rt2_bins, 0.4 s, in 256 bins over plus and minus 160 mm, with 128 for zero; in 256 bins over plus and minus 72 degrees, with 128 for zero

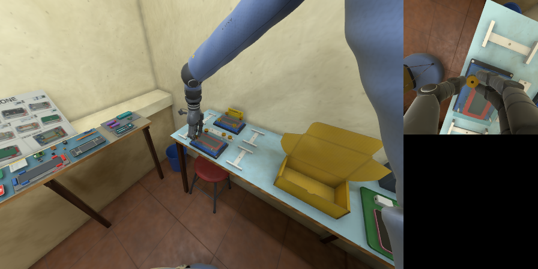R 712 117 82, 0 0 -100, 97 -24 0, 18, tips 0 -20 177, 15 20 178, -15 20 178. Base. Camera 141 9 581, 76 9 -64, 12 -99 0

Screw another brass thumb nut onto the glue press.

0 128 128 120 128 128 128 250 128 128 128 128 128 128 128 128 128 128 128 128
